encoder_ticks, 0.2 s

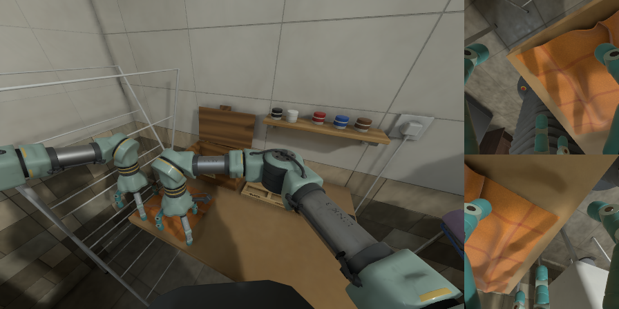R joints 89 -7 -91 80 -119 104 83, 426 147 50, -9 5 -100, -88 47 10, 116, tips 0 -69 148, 55 32 148, -57 33 149. L joints 104 45 -117 88 -107 95 -19, 524 323 50, -9 4 -100, 87 -47 -10, 127, tips 0 71 146, 61 -36 147, -63 -36 147. Torso joints 299. Base. Head -3 33. Camera 115 -2 534, 83 -5 -55, -6 -100 0
3055,1967,1012,2962,689,3237,2988,116,0,-69,148,55,32,148,-57,33,149,3234,2561,722,3047,833,3134,1836,127,0,71,146,61,-36,147,-63,-36,147,299,0,0,2048,2010,2425

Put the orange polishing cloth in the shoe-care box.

3058,1969,1006,2952,688,3235,2977,119,0,-69,147,57,33,147,-58,33,147,3227,2551,727,3035,831,3126,1840,118,0,66,146,59,-34,146,-59,-34,147,299,0,0,2048,2010,2425
